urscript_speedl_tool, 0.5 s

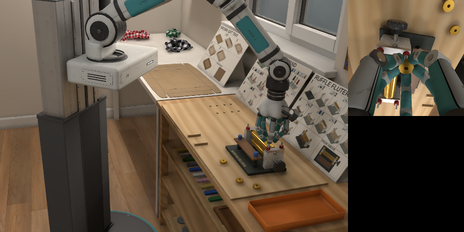R 352 648 1316, -1 100 1, -88 -1 48, 20, tips 0 -18 147, 18 -6 147, 11 15 147, -11 15 147, -17 -6 146. Base. Camera 792, 1 40 92, 100 -3 0

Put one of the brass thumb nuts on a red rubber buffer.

speedl(in_tool([0.001, 0.001, 0.008, 0.01, 0.00, 0.02]), a=5)
rq_move(247)
set_thumb([0.000, 0.000, 0.000])
set_index([0.000, 0.000, 0.000])
set_middle([0.000, 0.000, 0.000])
set_ring([0.000, 0.000, 0.000])
set_little([0.000, 0.000, 0.000])
set_base([0.000, 0.000, 0.000])
